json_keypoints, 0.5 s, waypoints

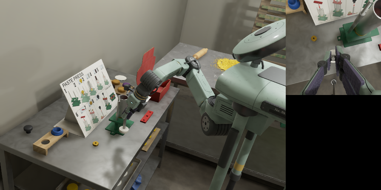R 592 197 956, 42 5 -91, 10 -100 -1, 9. Base. Camera -130 1034 1654, 54 -70 -46, -74 -66 13
{"arm": {"points": [541.2, 191.0, 1064.5, 590.2, 211.5, 955.9, 593.1, 182.3, 955.7]}, "base": [0.0, 0.0, 0.000]}

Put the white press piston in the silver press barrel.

{"arm": {"points": [564.1, 113.6, 1158.7, 610.9, 137.5, 1050.0, 616.4, 111.9, 1049.9]}, "base": [0.1, 0.0, 0.000]}
